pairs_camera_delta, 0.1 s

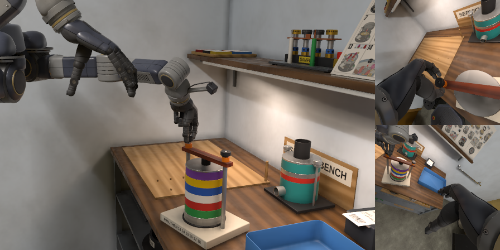R -173 -70 762, -2 97 24, 99 -2 17, 96, tips 15 -12 123, 21 106 124, 4 106 125, -13 107 122, -28 104 102. L 4 36 1184, -2 97 24, -26 22 -94, 32, tips 15 -23 124, 24 -70 125, 6 -70 125, -10 -40 66, -21 -39 59. Base. Camera 589, 2 -97 -24

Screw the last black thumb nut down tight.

R: position x=+0 y=+0 z=+0 rotation rx=-0.1 ry=+0.0 rz=+0.0 thumb thumb_x=+0 thumb_y=+0 thumb_z=+0 | L: position x=+0 y=+0 z=-1 rotation rx=+0.1 ry=+0.0 rz=+0.0 grip=+1 thumb thumb_x=+0 thumb_y=+0 thumb_z=+0 index index_x=+0 index_y=+0 index_z=+1 middle middle_x=+0 middle_y=+1 middle_z=+0 ring ring_x=+0 ring_y=+0 ring_z=+0 little little_x=-1 little_y=+0 little_z=-1 | base forward=+0 left=+0 turn_left=+0.0
